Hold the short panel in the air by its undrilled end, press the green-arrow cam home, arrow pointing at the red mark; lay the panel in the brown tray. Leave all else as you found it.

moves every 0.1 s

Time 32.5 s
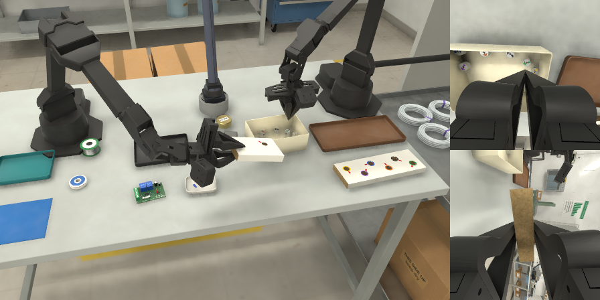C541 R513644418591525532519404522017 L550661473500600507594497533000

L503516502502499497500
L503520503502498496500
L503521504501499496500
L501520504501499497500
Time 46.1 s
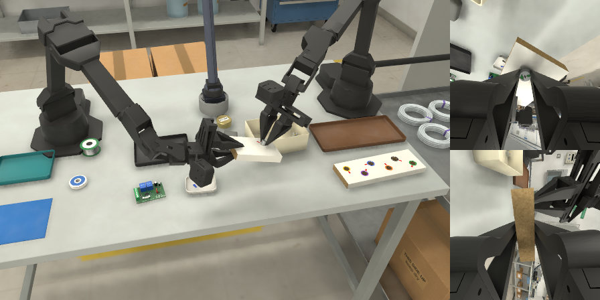C541 R512644419591525533519404520017 L527645424454585473571516431014

L500500503506502495500
L499499501508502492500
L498500499509502491500
L498500499510502490500
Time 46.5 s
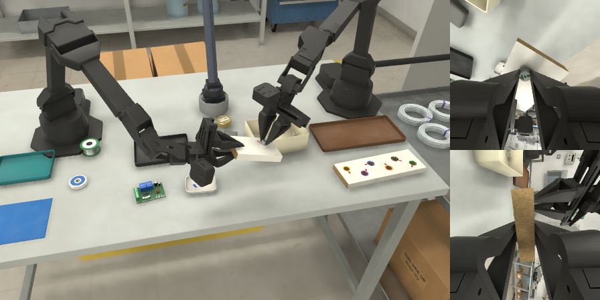C541 R512644419591525533519404521017 L527645425459589480571517431014

L498500499510503491500
L498501499509502492500
L498502499507502493500
L498502499505501495500
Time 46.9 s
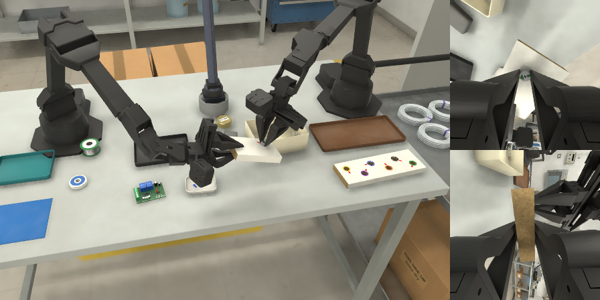C541 R512644419591526533519404521017 L526646424468594491571517432014

L498502499504501496500
L499502500
L499502500
hold
hold
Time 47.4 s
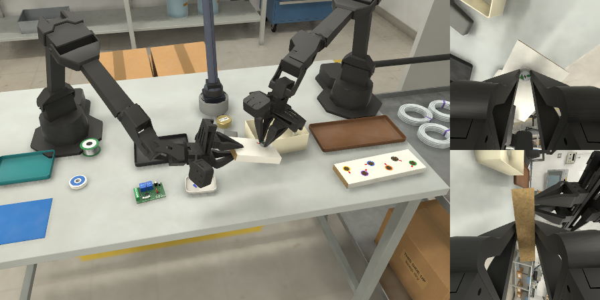C541 R512645418591526533520404521017 L526646424470595493571517432014

L500500501
L501497501
L502493501
L503488501
L504483501
L504478500498500501500
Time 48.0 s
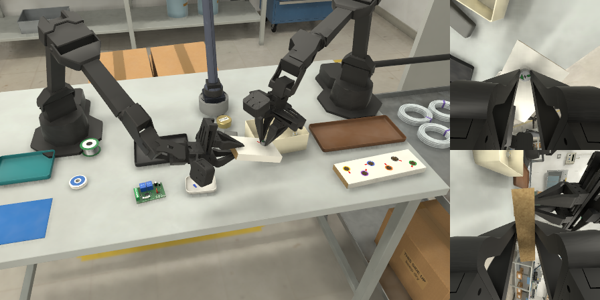C541 R512644419591525533519404520017 L526646425471596495571518432014

L504476499495499503500
L503475498491499506500
L502477497488498508500
L500480497485498510500
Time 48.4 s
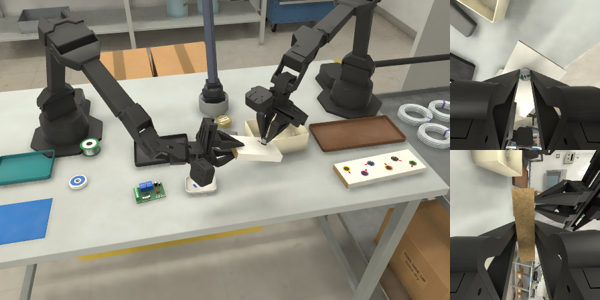C541 R512644419591525533519404520017 L527643426469595491571517431014

L498483497484497511500
L497483498484498512500
L496483499484498512500
L495483499485498511500
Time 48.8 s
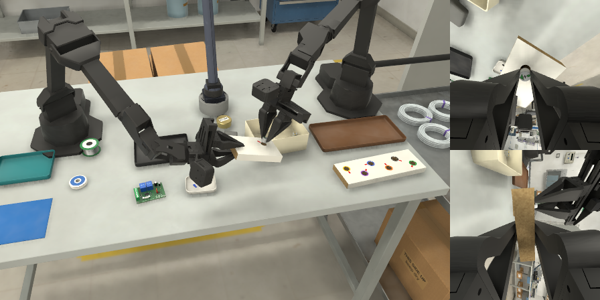C541 R512644419591525533519404520017 L527643425460589477571514431014

L496484499487498509500
L497484499490499507500
hold
L498484500495500504500
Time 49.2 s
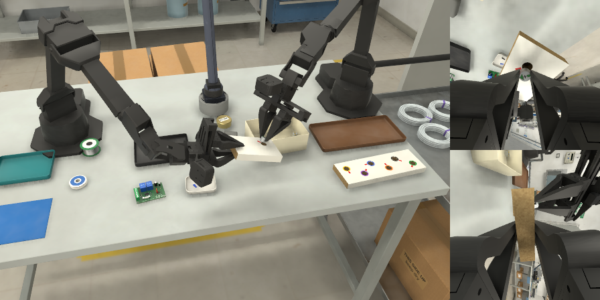C541 R512644419591525533519404520017 L526643424455584469572512431014

hold
hold
L499487499499501503500
L500490498501501503500
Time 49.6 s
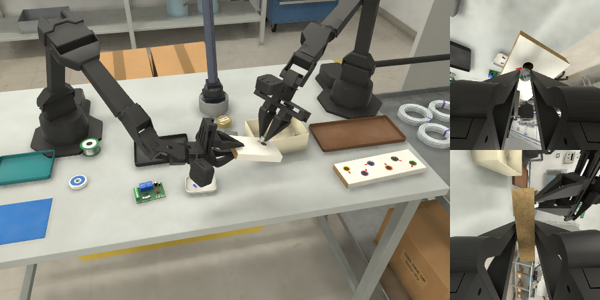C541 R512644419591525533519404520017 L526643425455583469571513431014

L501494496503501502500
L502497494503500502500
L500501495
L498501497
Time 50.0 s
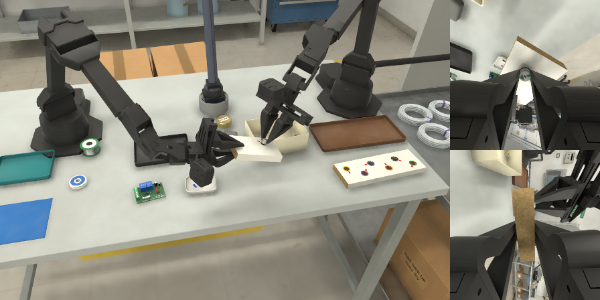C541 R512644419591525533519404520017 L527644424454584473571516431014

L497500498
L497499499499500501500
L498500500
hold
L499500502
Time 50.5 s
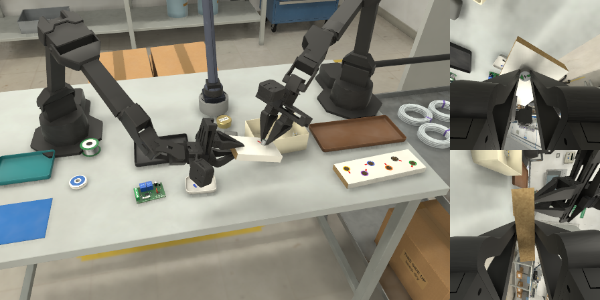C541 R512644419591525533519404520017 L527645424454584472571516431014

L499501503
L500501504500500500500
L500501504501501500500
L500501504503501497500
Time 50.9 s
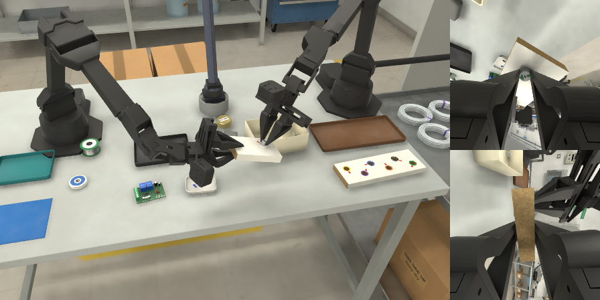C541 R512644419591525533519404520017 L527645424453584472571517431014

L500501503506502495500
L500501501508502492500
L499501500510502491500
L500501499510502490500
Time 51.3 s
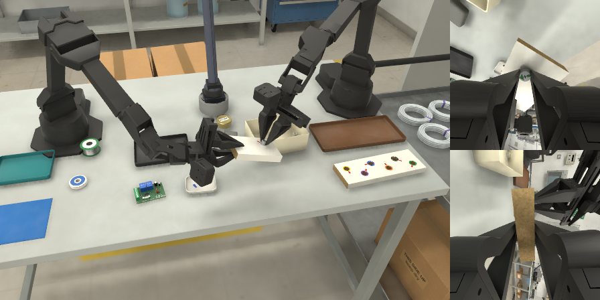C541 R512644419591525533519404521017 L526645425460589481571517432014

L500501499510503490500
L500502499509503491500
L500502499508502493500
L499503498506501495500
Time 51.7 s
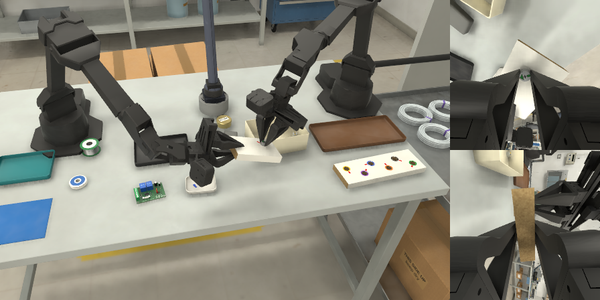C541 R512644419591526533519404521017 L526646425467594491571518432014

L499503498504501496500
hold
hold
hold
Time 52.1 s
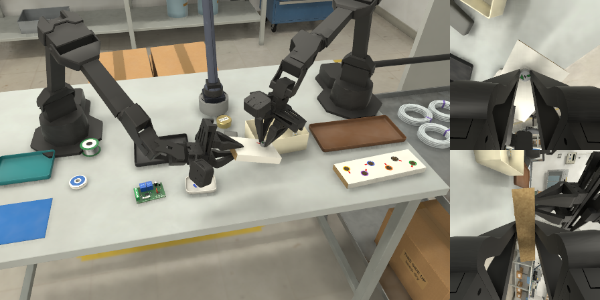C541 R512644418591526533520404521017 L526646424469595493571518432014

L500502500501500499516
hold
hold
hold
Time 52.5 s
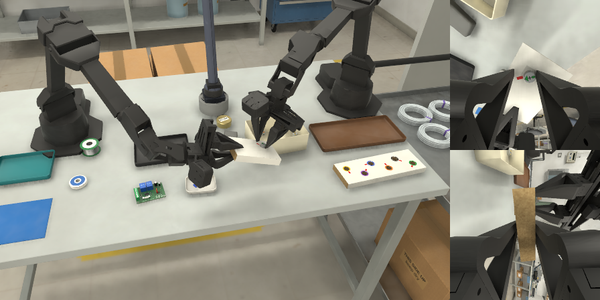C541 R512644418591526532520404521018 L525646425470595494570518431030

hold
L504498497
L506495497
L508488498
L510480498500499501503
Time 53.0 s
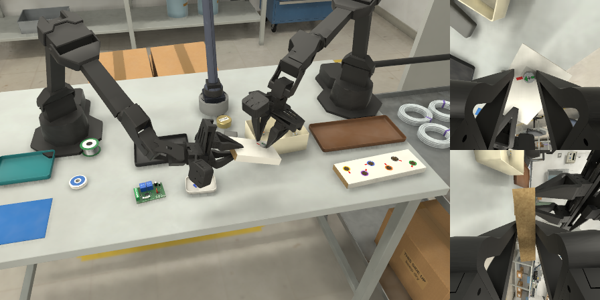C541 R512645418591526532520404521018 L525646425470595495570518431030

L511472498503498504500
L511464498506498508507
L510458498511496515500
L509455500516495521505
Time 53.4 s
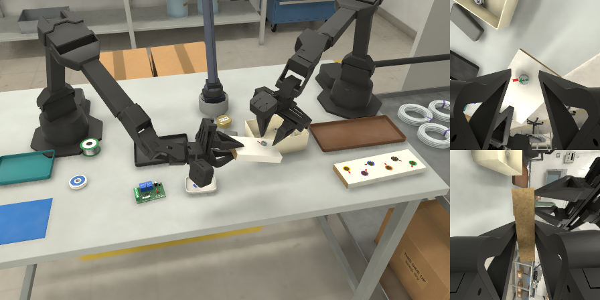C541 R512644418591525533519404520017 L529643426467594504571528435037

R502477500499501495500 L509454502518493526500
R502477500499501494500 L510455503519492530505
R501477502499502491500 L512456503518489532500
R499478505500503489500 L515460505517487533505
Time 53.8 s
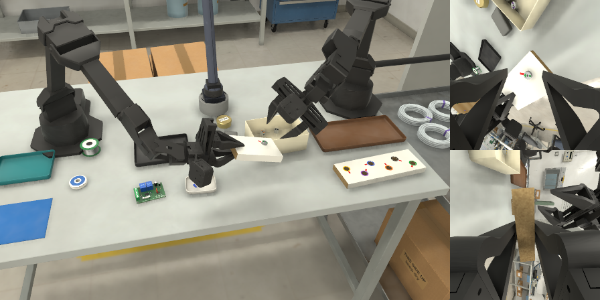C541 R512643418592522532517403519017 L532634427441578521563561452047

R498479506501504487500 L517465506515484533500
R498479507502504486500 L518468506513482533505
R497478507502505485500 L519474505511479532500
R497479507502505485500 L519479503509476532505
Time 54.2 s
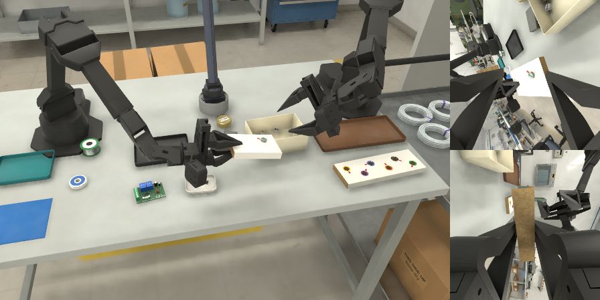C541 R512643420595512528507402516017 L538628429415549520544587476057

R497481508502505485500 L517487501507472530500
R497482508502505485500 L513493499506470529503
R497485508503505486500 L504500497505472525500
R497488507503505487500 L495503495503475520500
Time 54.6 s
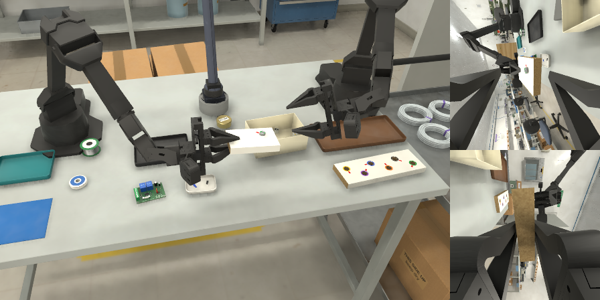C541 R510640422597497522494401514017 L543629429402519495519598495065

R497491505503504490500 L487503494502482513500
R498493504502503492500 L481501496501489508500
L482500496
L487500496
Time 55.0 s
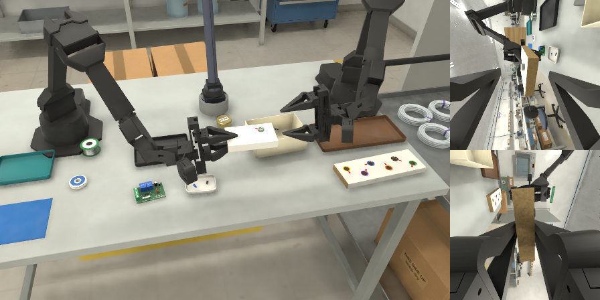C541 R510639424598489519487402512017 L538631428402508480509600499065

L492499497
hold
hold
hold
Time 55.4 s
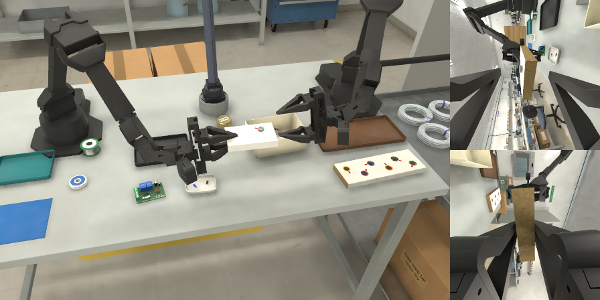C541 R509639424598489518486402511017 L536632427403508479508600501065

L498495496497501502500
L498496494497502504500
L496496491496504507500
L495496488496505510500
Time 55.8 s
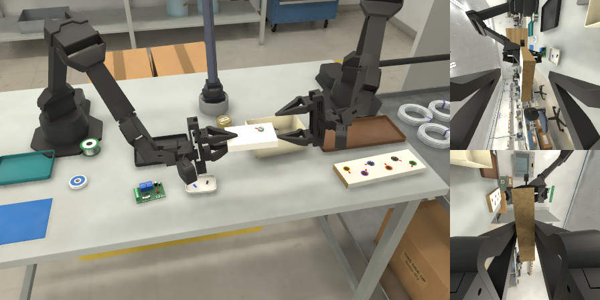C541 R509639424598489518486402511017 L535633426402505482505600499065

L491496486496505510500
L487496487496504509500
L482495489497503506500
L478494493
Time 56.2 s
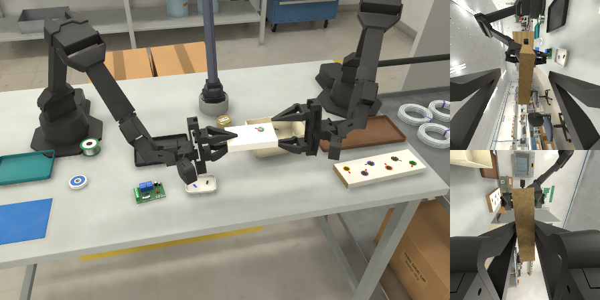C541 R509639424598489518486402511017 L532634423401497486497600498065

L480493496
L485493496
L491493496
hold
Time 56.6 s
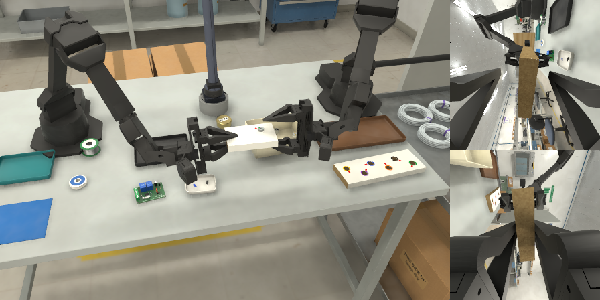C541 R509639424598489518486402511017 L527634422401496487496600497065

hold
hold
L498493497499500500500
L497494497499500500491
L495494498498501499500
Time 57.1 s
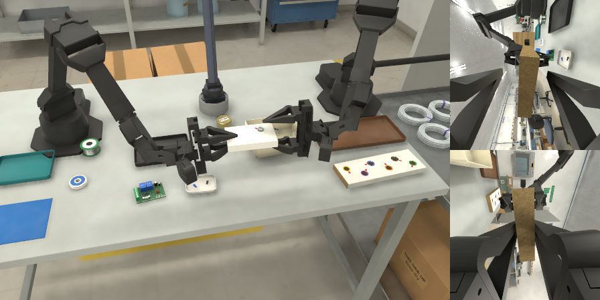C541 R509639424598489518486402511017 L527634422401497487497600498056

L494494498498501499491
L493494499498502499500
L494494498
L495494498
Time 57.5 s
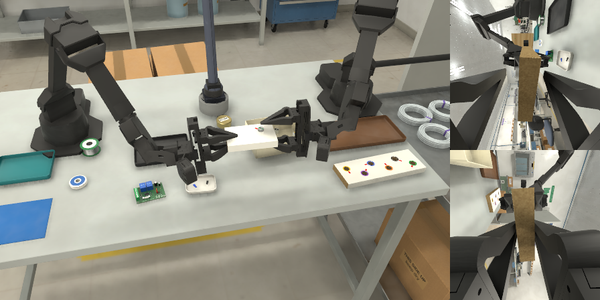C541 R509639424598489518486402511017 L526634422401498488499600498051

L496494498498501500460
L497493498498500500460
L497493498499500500460
L498493498498500500467
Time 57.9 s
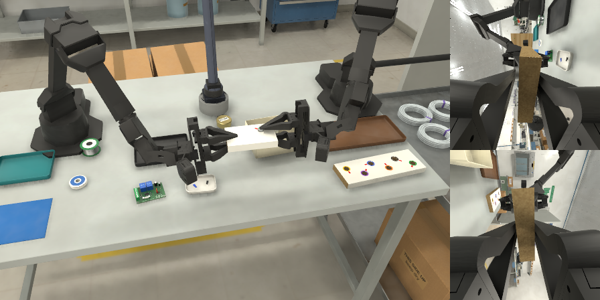C541 R509640424598489518486402511017 L525634422401499489499600499021

hold
hold
hold
hold
R500493500500500498533
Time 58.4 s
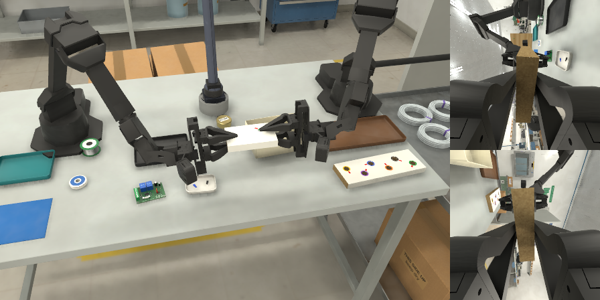C541 R509639424598488518486402511018 L525635422401500489500600499018

hold
hold
hold
hold
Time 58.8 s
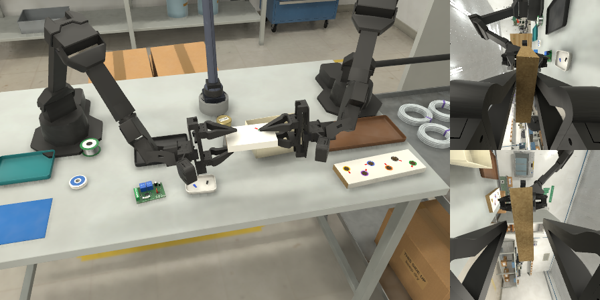C541 R509639424598488518486402511049 L525635422401500489500600499018

hold
R498494499
R494494498
R485495496499500498507 L503490500
R474496493 L511489503497501499500
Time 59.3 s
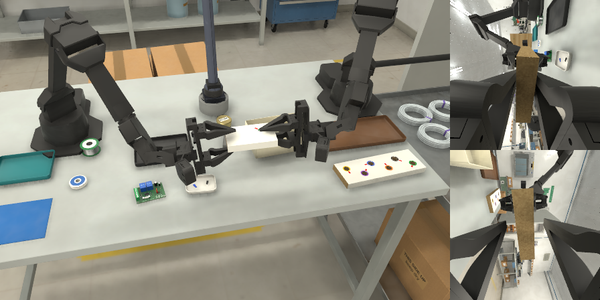C541 R508640424598488519486401510053 L525635422401500489500600498018

R465495491499501498509 L524487507496502496500
R460493491498501497500 L539483513495502493500
R462489492498500496504 L549478518494502490500
R467489495 L553477523494503488500
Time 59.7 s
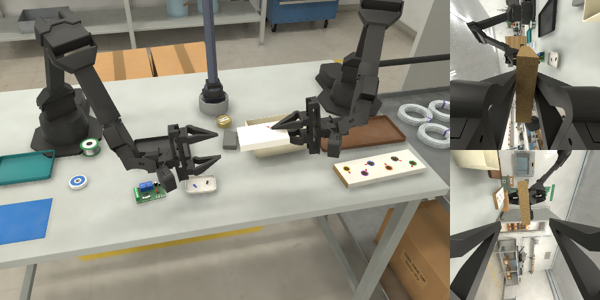C541 R497643421598489518487401509066 L535635425401508491508600498018

R475488497 L552479528495503487500
R484487499497500497500 L550481532496502486500
L548484535496501484500
L548487537497500483500
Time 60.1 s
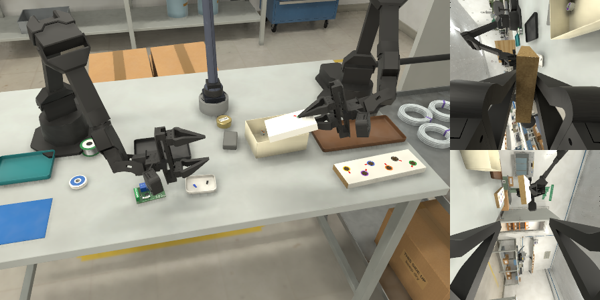C541 R491644420598488518487401509066 L550632433403522493522597496018

L548489538498500482500
R498486500 L547491539499499482500
L546493540500498481500
L544495542501496481500
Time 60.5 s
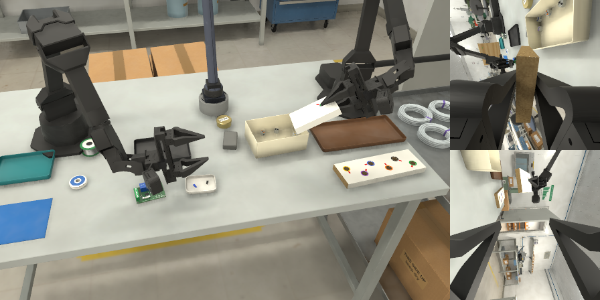C541 R490644420598488518487401509066 L567630446410544492544590498018

L543499543502495480500
L541503543503494480500
L538509544504494480500
L535515544504494481500
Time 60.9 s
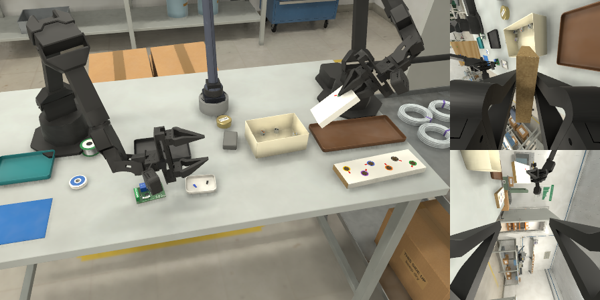C541 R490644420598488518487401509066 L581632459423563489563578506018

L528521540504495484500
L519526533502496489500
L510528524501498493500
L505527515
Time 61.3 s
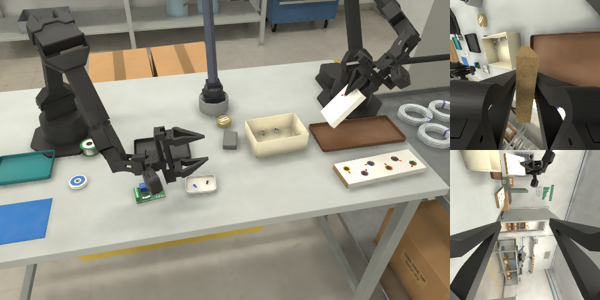C541 R490644420598488518487401509066 L588640471434574489573567512018

L503522507
L501515502499499500500
L501509499
R499486500 L500504498
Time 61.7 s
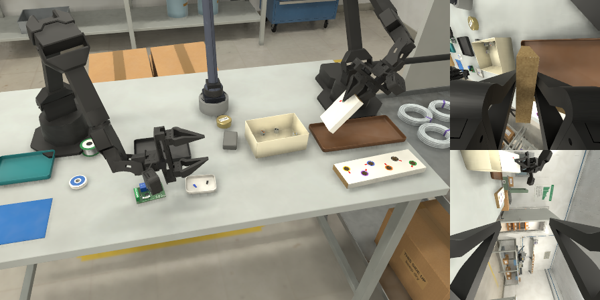C541 R490644420598488518487401509066 L589646473435575489574566512018

hold
hold
hold
L501503496500498501500
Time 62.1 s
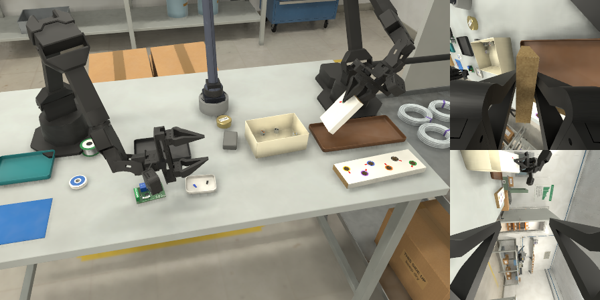C541 R490644420598488518487401509066 L589647473435575489574566512018

L503508494500497503500
L506515491501495504500
L507519489502494505500
L506520490502494505500
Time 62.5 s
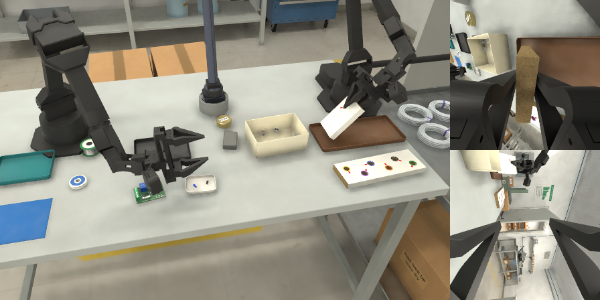C541 R490644420598488518487401509066 L590652471433573488571568517018

L504517492
L502511495
L501505496499498501510
L500499496498499500500
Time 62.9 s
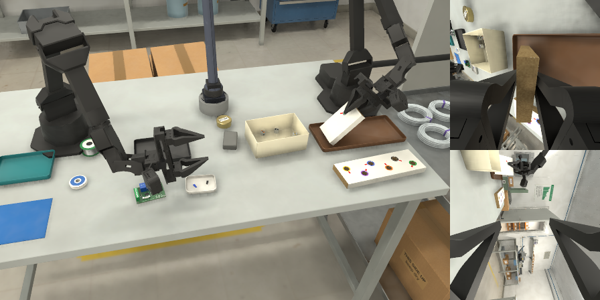C541 R490644420598488518487401509066 L591656470431571487569570519023

L500497497498500500523
L501499498
L502502499499500500517
L504506501500500500500
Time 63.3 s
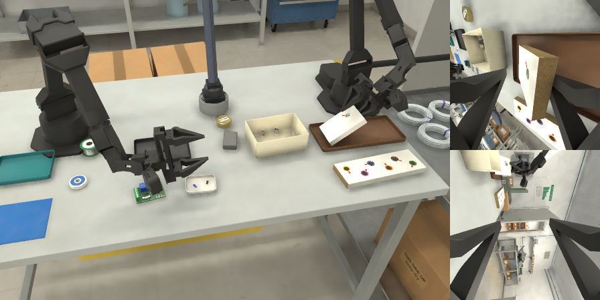C541 R490644420598488518487401509066 L591656470431571487569570518053

L505511502501499501513
L506515503
L507517502500499501504
L507517502
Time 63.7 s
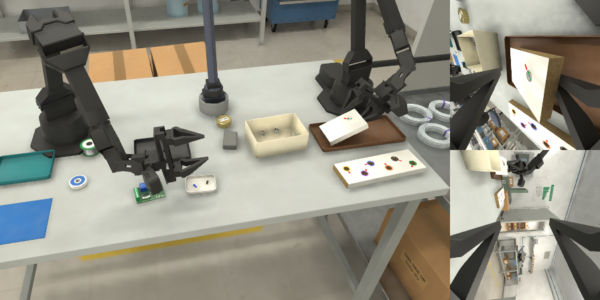C541 R490644420598488518487401509066 L593660471431571487569570519066

L507516501500499500500
L508513500500499498500
L511510500500500496500
L515506499500500492500
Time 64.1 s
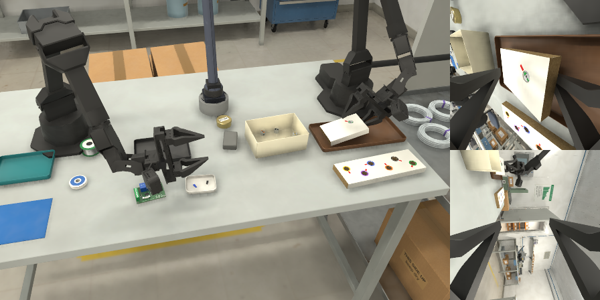C541 R490644420598488518487401509066 L595665471432572487570569519066

L520503498500500488500
L523501497500500484500
L524500498500500482500
L524498500500501483500
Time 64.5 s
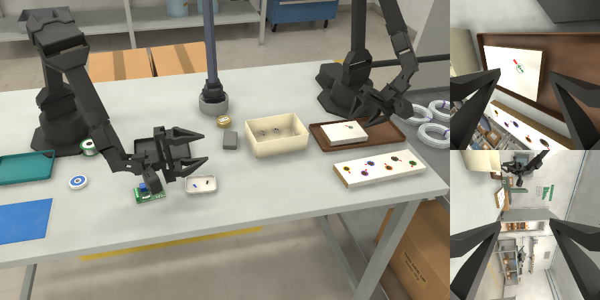C541 R490644420598488518487401509066 L602667472444583490580556522066

L524494501501501486500
L524484499
L523473496
L519461493
